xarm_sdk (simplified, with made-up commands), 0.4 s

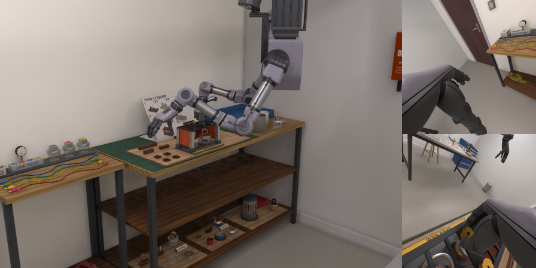R 491 -335 183, -1 0 -100, 9 100 0, 23, tips 14 25 124, 22 62 125, 5 63 125, -11 40 61, -27 38 56. L 578 428 327, 12 -3 -99, -83 -55 -9, 96, tips 15 12 123, 26 -105 124, 5 -106 125, -16 -106 122, -40 -102 103. Base. Camera 76 2350 897, 15 -95 -28, -99 -16 0
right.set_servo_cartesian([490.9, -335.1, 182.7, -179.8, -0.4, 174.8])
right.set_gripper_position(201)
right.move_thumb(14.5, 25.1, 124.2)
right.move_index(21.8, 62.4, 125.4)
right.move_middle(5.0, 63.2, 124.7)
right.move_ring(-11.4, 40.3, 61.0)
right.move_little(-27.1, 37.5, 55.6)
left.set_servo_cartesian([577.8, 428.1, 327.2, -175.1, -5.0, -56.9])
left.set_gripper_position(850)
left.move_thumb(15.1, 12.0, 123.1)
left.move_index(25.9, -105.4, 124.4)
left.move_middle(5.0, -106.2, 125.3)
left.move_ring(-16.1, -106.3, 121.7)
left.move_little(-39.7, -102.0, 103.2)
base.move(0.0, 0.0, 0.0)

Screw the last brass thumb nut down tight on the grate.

right.set_servo_cartesian([492.6, -335.4, 182.6, -180.0, -0.2, 146.5])
right.set_gripper_position(64)
right.move_thumb(18.3, 55.1, 113.2)
right.move_index(20.8, 45.3, 119.5)
right.move_middle(5.0, 49.2, 118.7)
right.move_ring(-11.5, 41.3, 57.1)
right.move_little(-27.1, 38.5, 52.9)
left.set_servo_cartesian([578.0, 427.9, 327.2, -175.0, -5.0, -56.9])
left.move_thumb(15.0, 11.9, 123.1)
